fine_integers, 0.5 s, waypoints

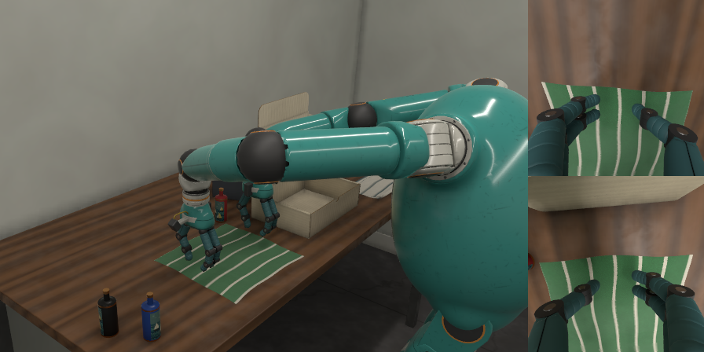R 460 177 51, -1 0 -100, -100 6 1, 44, tips 0 -31 146, 12 30 147, -12 30 147. L 468 400 51, -2 0 -100, 100 -6 -2, 44, tips 0 31 146, 12 -30 147, -12 -30 147. Base. Camera -263 1205 704, 52 -76 -38, -82 -58 3
46050,17705,5080,21505,-22796,-203,4405,0,-3129,14583,1152,2957,14687,-1152,3013,14687,46839,39994,5138,-22738,-21438,247,4354,0,3088,14559,1152,-2974,14661,-1151,-2977,14656,0,0,0

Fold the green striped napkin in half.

46091,17555,4045,21502,-22798,-205,4413,0,-3139,14580,1151,2966,14681,-1151,3022,14680,46934,39933,4152,-22742,-21439,246,4362,0,3097,14555,1152,-2985,14655,-1151,-2967,14646,-3,-12,0
